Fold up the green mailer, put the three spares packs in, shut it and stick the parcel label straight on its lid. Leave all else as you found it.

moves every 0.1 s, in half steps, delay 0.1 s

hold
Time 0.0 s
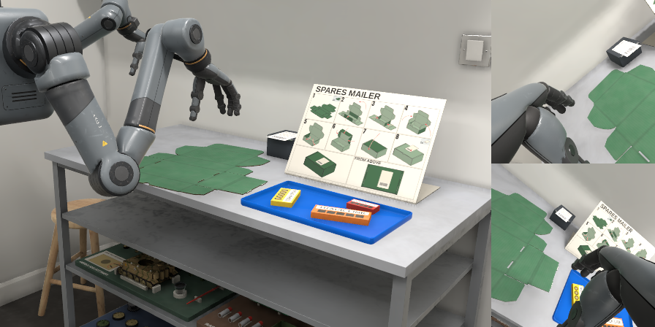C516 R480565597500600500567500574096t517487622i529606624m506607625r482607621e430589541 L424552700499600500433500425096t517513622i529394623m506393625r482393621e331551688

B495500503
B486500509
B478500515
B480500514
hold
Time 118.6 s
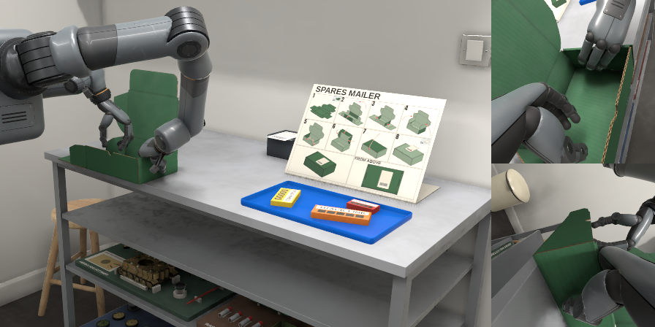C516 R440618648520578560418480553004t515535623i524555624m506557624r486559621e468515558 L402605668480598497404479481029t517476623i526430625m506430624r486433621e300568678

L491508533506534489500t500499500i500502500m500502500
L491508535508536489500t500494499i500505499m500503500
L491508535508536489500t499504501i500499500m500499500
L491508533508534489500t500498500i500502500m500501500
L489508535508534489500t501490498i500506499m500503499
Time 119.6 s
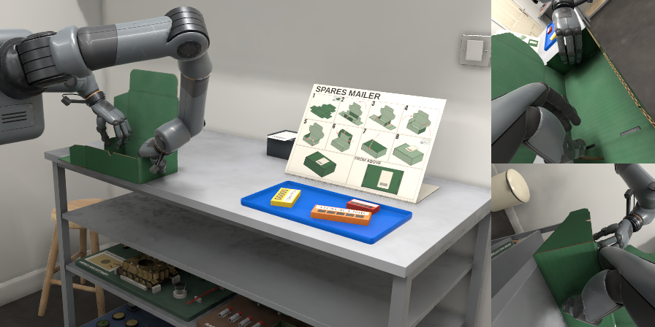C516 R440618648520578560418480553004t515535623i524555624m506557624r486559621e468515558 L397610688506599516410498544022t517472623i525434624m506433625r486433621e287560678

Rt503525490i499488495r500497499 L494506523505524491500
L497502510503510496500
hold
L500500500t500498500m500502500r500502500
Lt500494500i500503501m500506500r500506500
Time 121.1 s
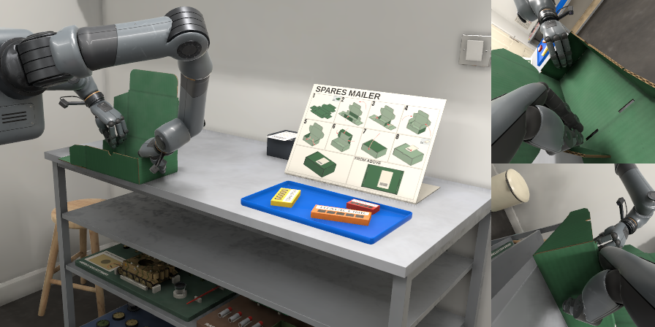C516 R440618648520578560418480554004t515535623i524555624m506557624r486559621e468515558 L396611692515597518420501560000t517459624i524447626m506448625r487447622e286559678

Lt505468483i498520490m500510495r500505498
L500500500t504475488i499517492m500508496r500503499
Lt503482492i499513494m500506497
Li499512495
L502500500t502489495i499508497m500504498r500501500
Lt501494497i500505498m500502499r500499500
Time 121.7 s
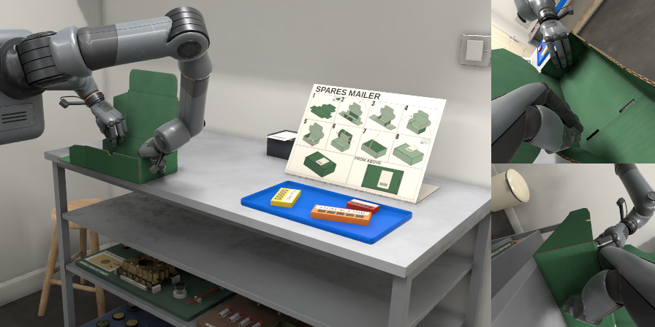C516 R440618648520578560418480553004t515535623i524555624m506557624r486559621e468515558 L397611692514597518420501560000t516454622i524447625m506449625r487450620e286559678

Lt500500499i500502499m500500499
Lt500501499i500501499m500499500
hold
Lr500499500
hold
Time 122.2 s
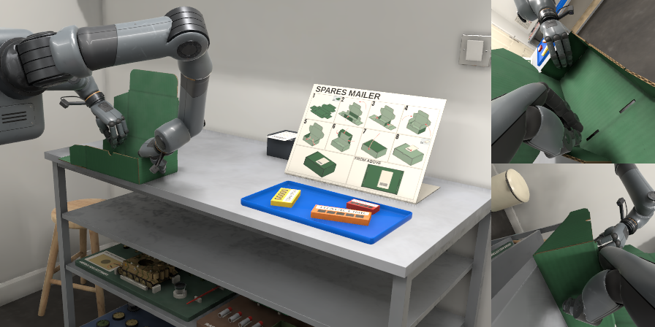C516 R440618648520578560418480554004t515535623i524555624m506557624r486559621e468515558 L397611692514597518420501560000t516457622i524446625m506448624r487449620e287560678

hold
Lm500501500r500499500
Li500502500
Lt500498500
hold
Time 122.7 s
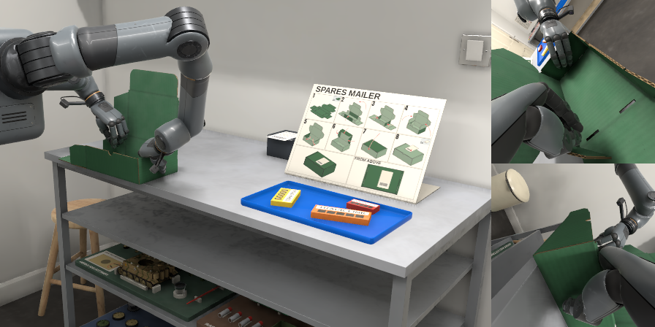C516 R440618648520578560418480554004t515535623i524555624m506557624r486559621e468515558 L397611692515597518420501560000t516458622i524447625m506449625r487448620e287560678

Lr500499500
L498494498t500499500i500501500m500499500
L497474493t500506501i501495501m500493501r499493501
L495460491t500517501i501486501m500485501r499488501
L495468495t500522500i502481500m500482501r499484500
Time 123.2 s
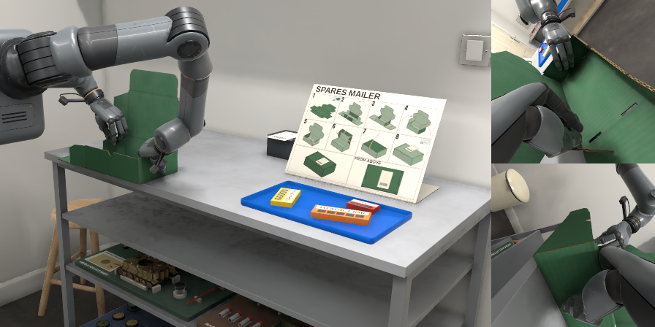C516 R440618648520578560418480554004t515535623i524555624m506557624r486559621e468515558 L396607692515597518420501559000t516460623i524445626m506445625r487444621e286559678

L496484499i502483500m500487499r499489500
L496492501t500510500i501491499m500491499r499491500
L496494501
L496492501i500500499
L496492501t501499500i500501499
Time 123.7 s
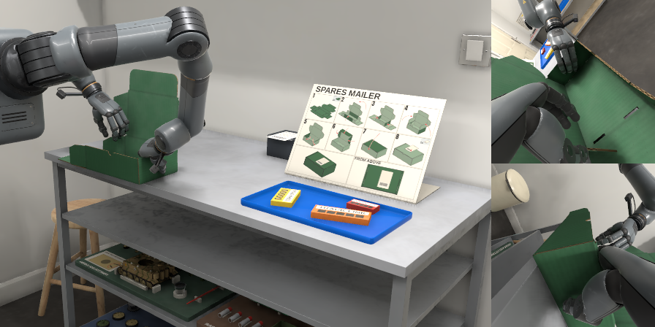C516 R440618648520578560418480554004t515535623i524555624m506557624r486559621e468515558 L395603691515597518420501559037t516480623i526427625m506427625r485428621e284556679

L496492499
L496492499
L496492501
L498494502
hold
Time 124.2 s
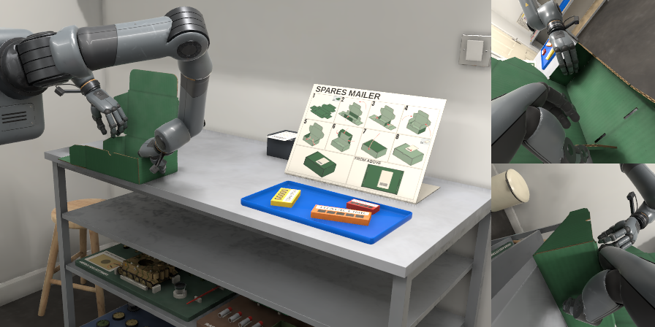C516 R440618648520578560418480554004t515535623i524555624m506557624r486559621e468515558 L394601692515597518420501559036t517479623i526428624m506427625r485427621e283555678

L500498500
hold
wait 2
L499522506m500501500r500501500
L500544512t500496500i500504500m500505500r500505500
L504550513
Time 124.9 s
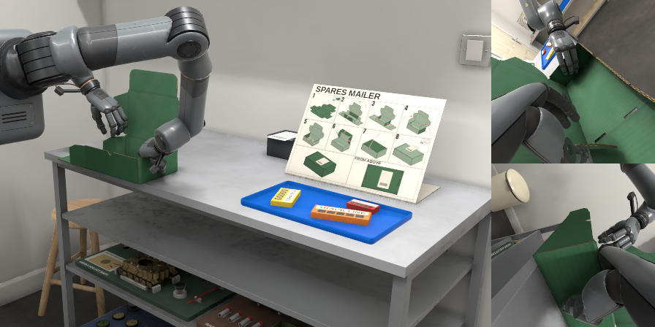C516 R440618648520578560418480553004t515535623i524555624m506557624r486559621e468515558 L394602692515597518420501559036t517479623i526428624m506427625r485428621e283555678

L507542507t500496500m500505500r500505500
L508524501t500497500i500504500m500505500r500505500
L507506497t500497500m500505500r500505500
L505500497t500497500i500504500m500505500r500505500
L505500497t500496500i500504500m500505500r500505500
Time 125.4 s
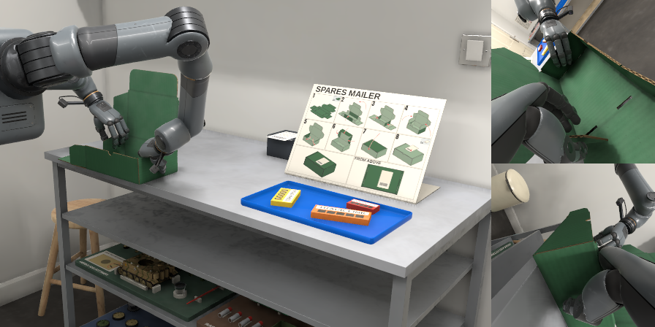C516 R440618648520578560418480554004t515535623i524555624m506557624r486559621e468515558 L395611693514597518420501560024t517474623i525433624m506435625r486435621e286559678

Rt503524490i499487494m500493497 L505500497m500505500r500505500
L505500497t500496500i500504500m500505500r501506500
L505500497t500496500i500504500m500505500r500500499
L505500497t500496500i500504500m500506500
L505500497t500501500i500504500m500506500
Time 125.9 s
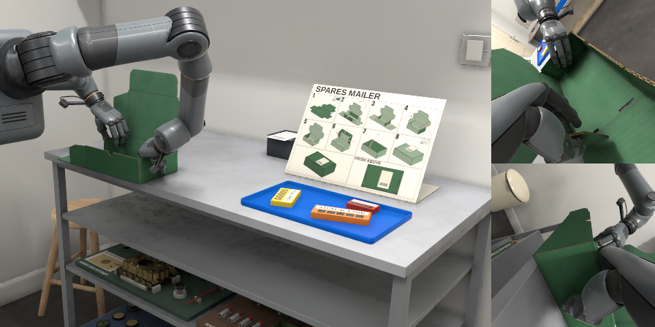C516 R440618648520578560418480554004t515535623i524555624m506557624r486559621e468515558 L396611693515597518420501560013t517470623i525439624m506442625r486441622e286560678

L505500497i500504500
L505500497i500504500
L505500497i500504500r500499501
Li500504500
Lt500498500i500502500m500501500
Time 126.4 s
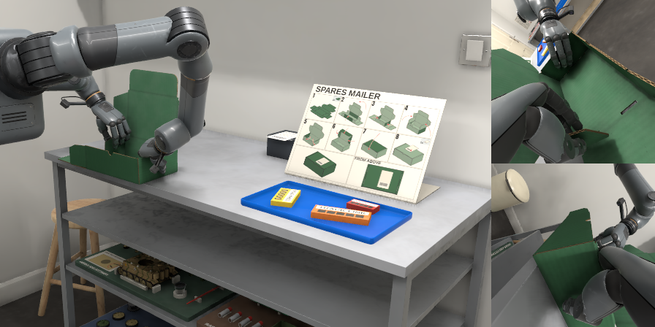C516 R440618648520578560418479553004t515535623i524555624m506557624r486559621e468515558 L397611692514597518420501559008t517471623i524445624m506448625r486439621e287560678

Lt501486497i500506498m500504498r500502499
Lt500497500i500502500m500501500r500503500
Lt500496499i500502499m500502499r501508500
Lt501486495i499507497m500508496r501512500
Rt502520493i499490496m500495498 L500500500t503473489i499514493m500511494r501511500
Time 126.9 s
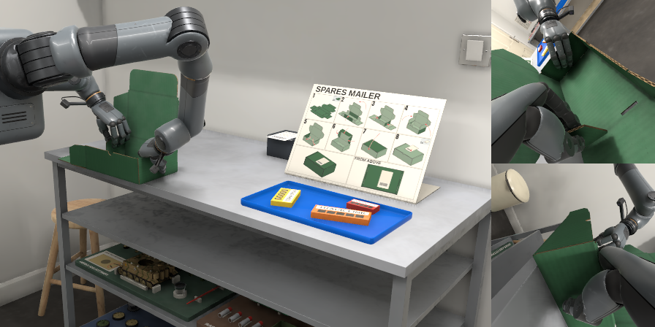C516 R440618648520578560418479553004t515535623i524555624m506557624r486559621e468515558 L398611692515597518420501560002t517467623i524449624m506448625r486441621e287560678

Rt502516495i499492497m500496498 Lt504470486i499515492m500513493r500506497
Rt502514495i499493497r500498499 Lt504470486i499515492m500513493r501508496
Rt501512496i499494497m500497498 Li499516492m500513493
Rt501511497 Lr500506498
Rt501510497i500494498m500497499
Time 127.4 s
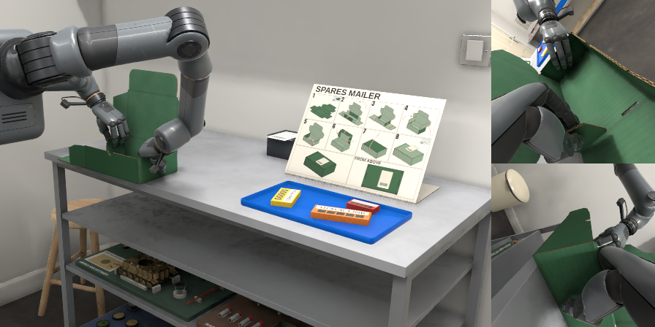C516 R440618648520578560418479553005t515535623i524556624m506557624r486559621e468515558 L398611691515597518420501560000t517464622i524451623m506449625r487448621e287560678

Rr500498500
Rt501509497i500495498 L498502500505498497500
L494506497511498492500
Rt501508498 L489510492516498488500e464496486
Rr500497499 L489512490518498487500e464496484
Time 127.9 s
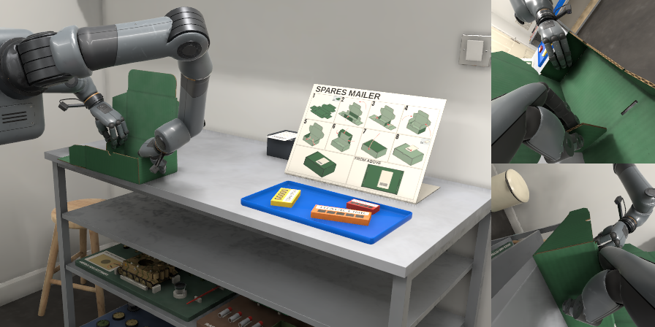C516 R440618648520578560418479553006t515534623i524556624m506558624r486559621e468515558 L397611691519596523420501560000t517464622i524451623m506449625r487448622e285561677

L491510493514500488500r501507497
L494508497507500493500
Ri500495499
L498504500
hold
R502506500502498498500t501512496i499493497m500496498
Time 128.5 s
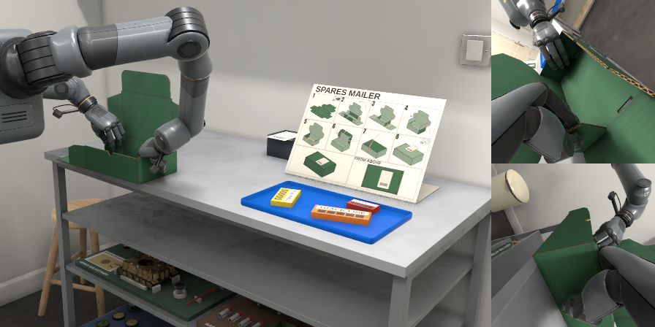C516 R440618648519578560418479553006t515534624i524556624m506558624r486559621e468515558 L396612689525592530420502560000t516464622i524451623m506449625r487448622e280560675

R504514503502494498500t501514496i499492497m500495498r500496499
R505520505503492496500t502515495i499492497
R507526505505490497500t502516495
R507530505505490497500t503518494i500494498m500497499r500498499
R508530503505494495500r500498499
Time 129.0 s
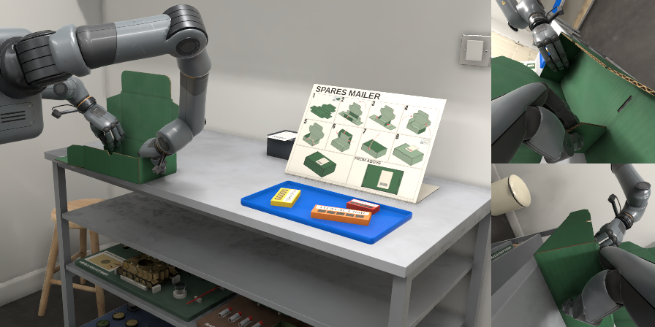C516 R439619649516577561416478549005t515534624i524554624m506556624r486558621e467514562 L396612689525592530420502560000t517464622i524451623m506450625r487449622e280560675

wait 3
Rt504522492i499493497m500496498
Rt505532486i499487494m500493497r500497499
Rt506535484i499485493r500496499 Lt505471487
Rt506535483i499485493m500492496
Rt506535483
hold
Rr500496498
hold
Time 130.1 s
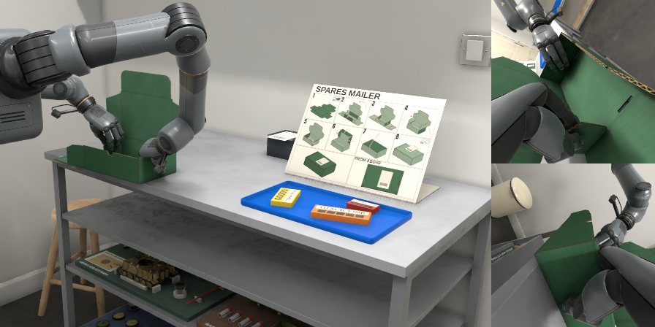C516 R439619649515578561415479548004t515534623i524555624m506556624r486558621e466513563 L395612689525592530420502560000t517464622i524451623m506450625r487449621e280560675

Rt506532486i499486494m500493497
Rt505525490i499490496m500495498r500498499
Rt504520493i499493497m500497498
Rt503516495i500495498m500498499r500499500
Rt503514496i500496499
Rt503512497i500497499m500499500
Rt502511497i500498499
Rt502510497
Ri500499500
Rt502509498m500499500
hold
R510528503t502512497i500497499
R510522503t504523492i499492496m500496498r500498499
R510514503t505533485i499485493m500493496r500496499
R508506503t506536483i499484492m500492495r500496498
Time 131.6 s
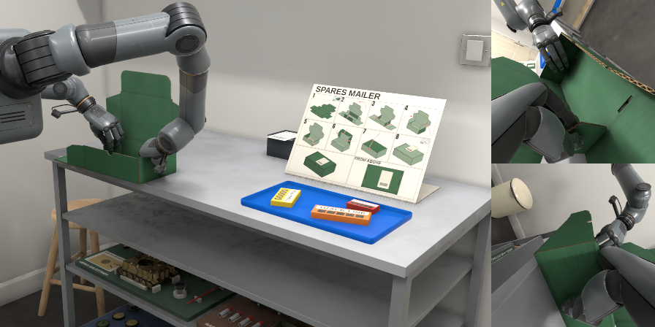C516 R439619649515578561415479548005t516534624i524555624m506556624r486557621e466513563 L395612689525592530420502560000t517464622i524451623m506450625r487449621e280560675

R508500503m500492496
Rr500495498 Lt504472487m500513492r500506497
Rr500496498
hold
R502502500
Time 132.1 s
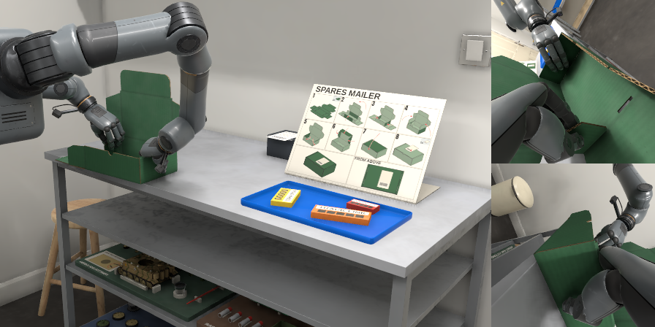C516 R440618649517577561414480548004t516535623i524555624m506556624r486557621e467513562 L396612689525592530420502560000t517464622i524451623m506450625r487450621e280560675

hold
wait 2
R502502500501496494500t505530488i499487495m500493497r500497499
R500502502496496487500t504526490i499489496m500495498
R500502502494498485500t504523492i499490496r500498499
R498504502494498485500t503520493
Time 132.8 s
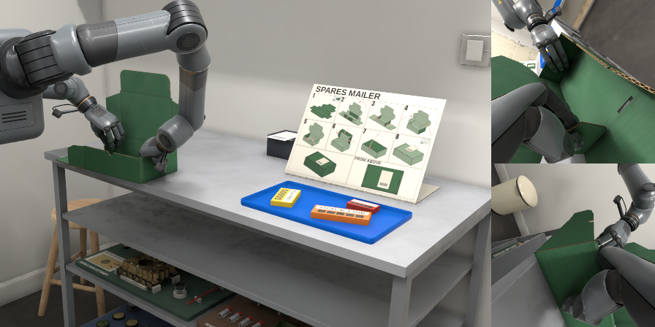C516 R440618649520578559413485548004t516536623i524556624m506556624r486558621e466511563 L396612689525592531420502560000t517464622i524451623m506450625r487450621e280560675

R498510502496498489500t502518494i499490496m500495498
R500518502497500491500t502517494r500499500
R502528500t502516494m500496498
R502534500i499492497m500497498
R502536498
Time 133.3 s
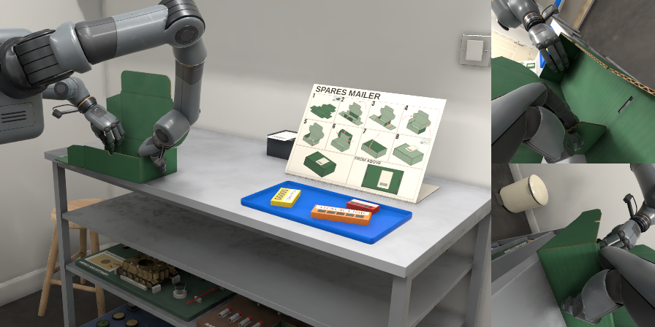C516 R440619650524579556412493548004t516536624i524557624m506556624r487557620e464509567 L396613689525592530420502560000t517464622i524451623m506451625r487450621e280560675

R504534499m500498499
Ri500494498
Rt504516495
hold
hold
Rt505525490i499489495m500496498r500498500
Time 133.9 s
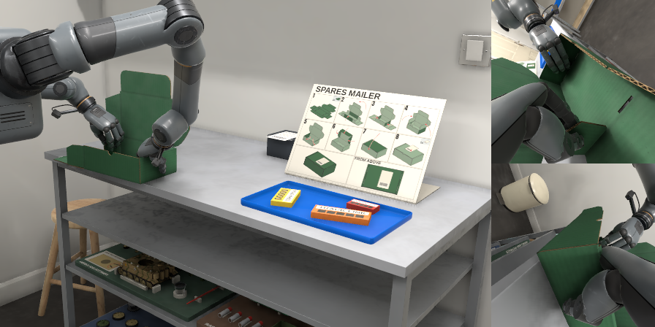C516 R439619650525580554413494549004t514535623i524556624m506556623r487556620e464509567 L396612689525592530420502560000t517464622i524451623m506451624r487451621e280560675

Rt506534484i499484492m500493496r500497499
R506534499t507535483i499483492r500497499
R504536499m500493497r500497499
hold
hold
Rr500497499
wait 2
Rt506528488i499487495m500495498
Rt505521493i499491497m500497499r500499500
Rt504515495i500494498m500498499
Rt504512497i500496499m500499500
Rt503510497i500497499m500499500r500499500
Rt503508498i500498499m500501500
Rt503507498i500499499
Rt503506499m500501500
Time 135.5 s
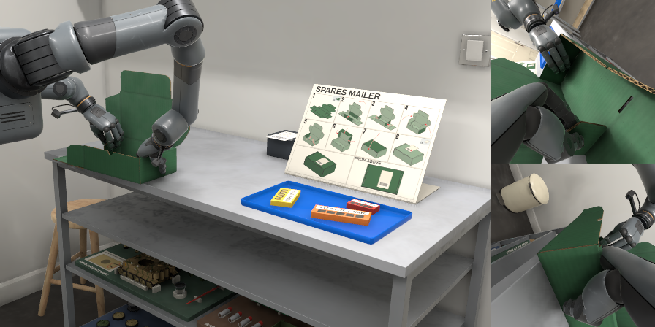C516 R439620650525581554413494549005t514534624i524556624m506556624r487555621e464509568 L395612689525592531420502560000t517464622i524451623m506451624r487451621e280560675

hold
Rt503506499i500499500
Rt503506499
Rt503507498
Rt503513497i500496499m500498500
Rt503519494i499493497m500497499r500498499
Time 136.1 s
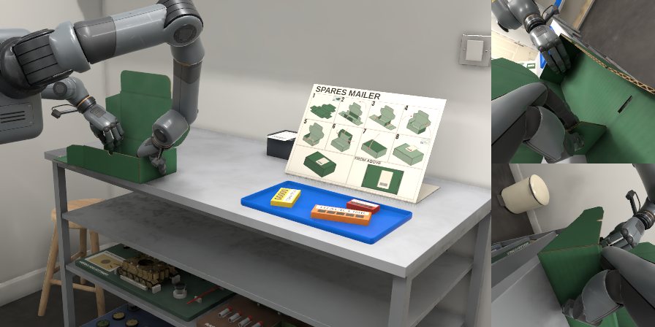C516 R439620650524581553413494549007t515533624i524557624m506557624r487555621e464509569 L395612689525592531420502560000t517464622i524451623m506451625r487451621e280560675

Rt504520494i499492497m500496499
hold
hold
R506524501511500496500
R505514505510502498500t504519493
R505504509512504498500
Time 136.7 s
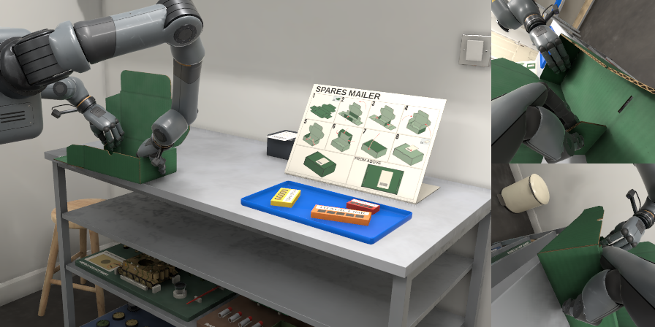C516 R439620650525581553414494550004t515534624i524555624m506555624r487555621e464509568 L396612689525592530420502560000t517464622i524451623m506451624r487451621e280560675

R502496510512506498500
R503496507 L502502502
R501498504
Lt504472488i499517491r500502499
hold
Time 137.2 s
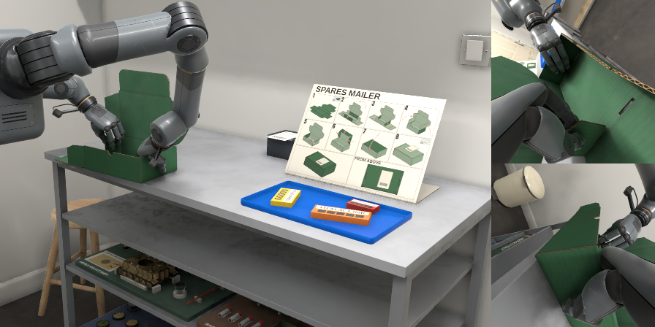C516 R440619651527579555415492553004t515534624i524555624m506556624r487556621e466513563 L396612690525592531420502559000t517464622i524451623m506451624r487452620e280560675

hold
hold
R499500504
hold
R499500504
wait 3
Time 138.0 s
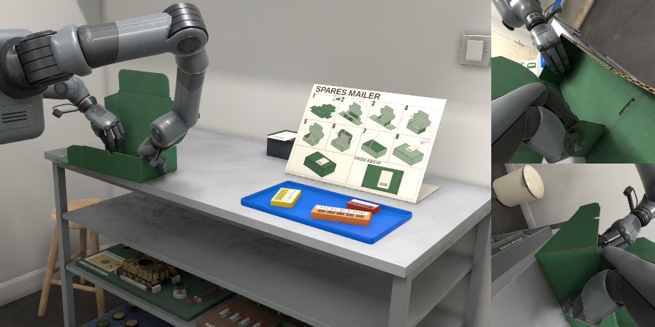C516 R440619651527579555415492553004t516534624i524555624m506556624r487556621e466513563 L396612690525592531420502559000t517464623i524451623m506452624r487452620e280560675

Rt502514496i500496499m500498499r500498499
R500500502504500501500t502511497i500497499m500499499
R502494502505496505500t501509497i500499499m500500499
R502488500509492507500t501508498r500499500
R502484500511490510500t500507498i500501500
R503484496509490509500t500508498m500501501
R502488498505492507500i500501501r500498499
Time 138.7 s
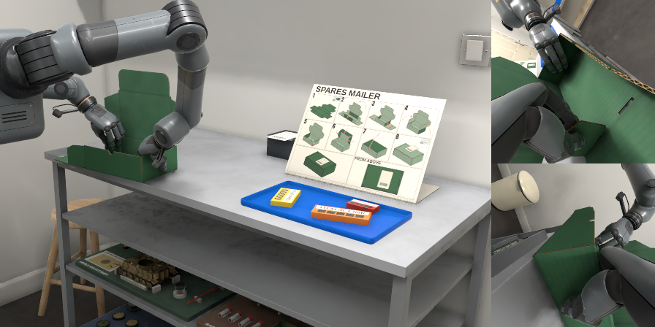C516 R440617652521577560414486549007t516532624i524556623m506556624r487557621e466511563 L396612690525592531420502559000t517464623i524451623m506452624r487452620e280560675

Rt500506498 Lt503472488i498518491r500501500
R500500500t500506499
hold
Rt500506499r500498499
hold
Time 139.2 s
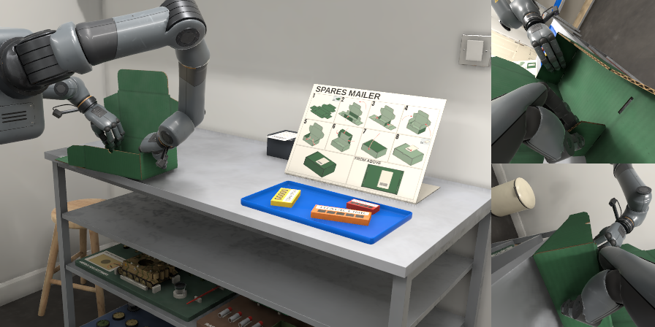C516 R440615651517577562413482546009t516532624i524557625m506558625r487557622e465510564 L396612690525592531420502559000t517465623i524451624m506452624r487452620e280560675

hold
R500500498
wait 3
Rt500510497i500497499m500499499r500497499
Rt501517495i500494498m500497499r500496498
Rt502524491i499490496m500495497r500495498
Rt502524491m500495498
